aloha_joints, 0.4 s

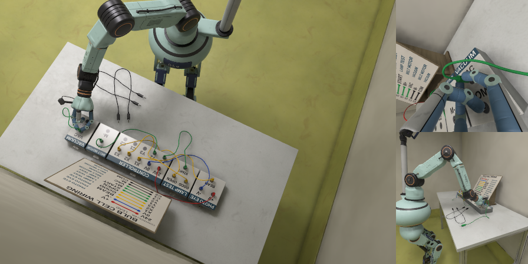R joints 51 46 107 121 50 28, 484 -397 83, 85 -8 -52, -51 8 -86, 17, tips 0 27 100, 10 2 143, -11 1 142. Torso joints 269. Base. Camera 904 15 1531, -31 8 -95, -9 99 11
[0.886, 0.804, 1.862, 2.104, 0.876, 0.490, 0.12, 0.000, 0.027, 0.100, 0.010, 0.002, 0.143, -0.011, 0.001, 0.142, 0.269, 0.000, 0.000, 0.000]

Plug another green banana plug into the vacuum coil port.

[0.881, 0.806, 1.865, 2.114, 0.870, 0.477, 0.01, 0.000, 0.027, 0.100, -0.003, 0.001, 0.136, 0.003, 0.000, 0.134, 0.269, 0.000, 0.000, 0.000]
